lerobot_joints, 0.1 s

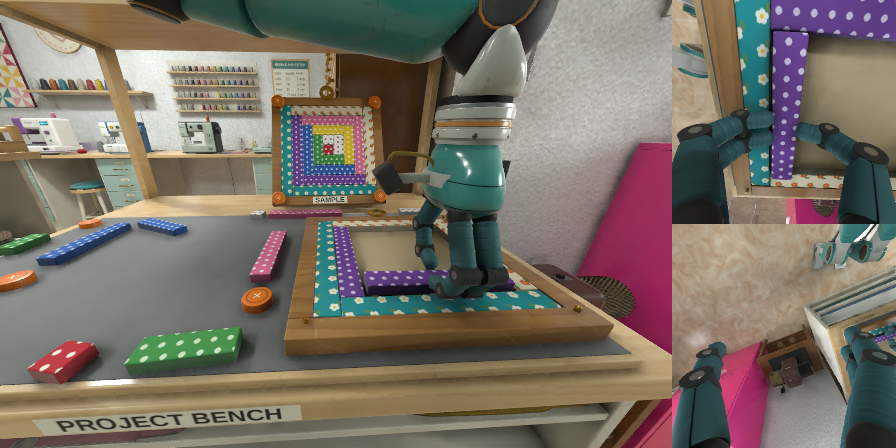R joints 97 126 -43 118 126 -109 -61, 294 -418 335, 0 0 -100, 0 100 0, 126, tips 0 -75 146, 12 74 147, -12 74 147. L joints 112 36 -88 102 -90 77 111, 428 -17 40, 0 1 -100, 93 36 0, 21, tips 0 21 130, 12 -18 131, -12 -18 131. Torso joints 408. Base. Head 18 22. Camera 187 29 194, 88 28 -37, 30 -95 0
{"right_j1.pos": 96.8, "right_j2.pos": 125.7, "right_j3.pos": -42.6, "right_j4.pos": 117.9, "right_j5.pos": 126.4, "right_j6.pos": -108.7, "right_j7.pos": -61.2, "right_grip.pos": 100, "right_thumb_x.pos": 0.0, "right_thumb_y.pos": -74.9, "right_thumb_z.pos": 145.6, "right_index_x.pos": 11.5, "right_index_y.pos": 73.7, "right_index_z.pos": 146.7, "right_middle_x.pos": -11.5, "right_middle_y.pos": 73.7, "right_middle_z.pos": 146.7, "left_j1.pos": 112.5, "left_j2.pos": 35.7, "left_j3.pos": -87.9, "left_j4.pos": 102.1, "left_j5.pos": -89.7, "left_j6.pos": 76.8, "left_j7.pos": 111.3, "left_grip.pos": 17, "left_thumb_x.pos": 0.0, "left_thumb_y.pos": 20.5, "left_thumb_z.pos": 129.5, "left_index_x.pos": 11.5, "left_index_y.pos": -17.6, "left_index_z.pos": 130.6, "left_middle_x.pos": -11.5, "left_middle_y.pos": -17.6, "left_middle_z.pos": 130.8, "t1.pos": 408.1, "forward.pos": 0.0, "left.pos": 0.0, "turn_left.pos": 0.0, "pan.pos": 17.7, "tilt.pos": 22.0}

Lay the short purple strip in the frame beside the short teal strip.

{"right_j1.pos": 96.8, "right_j2.pos": 125.7, "right_j3.pos": -42.7, "right_j4.pos": 117.9, "right_j5.pos": 126.4, "right_j6.pos": -108.7, "right_j7.pos": -61.3, "right_grip.pos": 100, "right_thumb_x.pos": 0.0, "right_thumb_y.pos": -74.9, "right_thumb_z.pos": 145.6, "right_index_x.pos": 11.5, "right_index_y.pos": 73.6, "right_index_z.pos": 146.8, "right_middle_x.pos": -11.5, "right_middle_y.pos": 73.6, "right_middle_z.pos": 146.8, "left_j1.pos": 111.7, "left_j2.pos": 36.1, "left_j3.pos": -88.1, "left_j4.pos": 103.0, "left_j5.pos": -90.8, "left_j6.pos": 75.6, "left_j7.pos": 111.8, "left_grip.pos": 5, "left_thumb_x.pos": 0.0, "left_thumb_y.pos": 15.2, "left_thumb_z.pos": 126.6, "left_index_x.pos": 11.5, "left_index_y.pos": -12.7, "left_index_z.pos": 128.5, "left_middle_x.pos": -11.5, "left_middle_y.pos": -12.6, "left_middle_z.pos": 128.6, "t1.pos": 408.1, "forward.pos": 0.0, "left.pos": 0.0, "turn_left.pos": 0.0, "pan.pos": 17.6, "tilt.pos": 22.0}
